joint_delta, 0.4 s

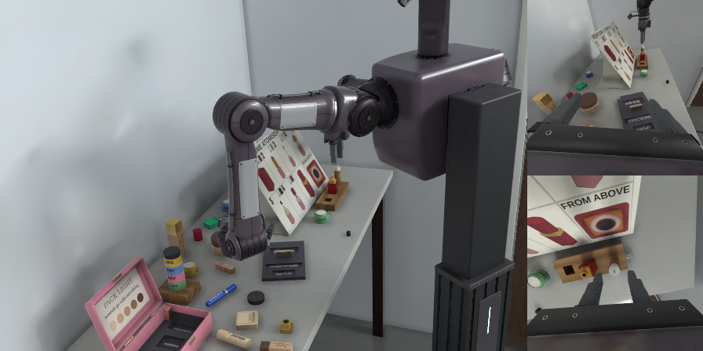R joints 65 4 -32 24 -80 -59 -118, 634 -131 136, 0 1 -100, 47 -88 0, 41. L joints 4 106 -95 105 68 38 -118, 283 422 215, 74 -59 -32, -67 -71 -22, 110. Torso joints 836. Base. Camera -933 1017 971, 80 -43 -42, -50 -86 -9

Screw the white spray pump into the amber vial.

R496495490482535509469491 L500500500499500500500500 B500500500
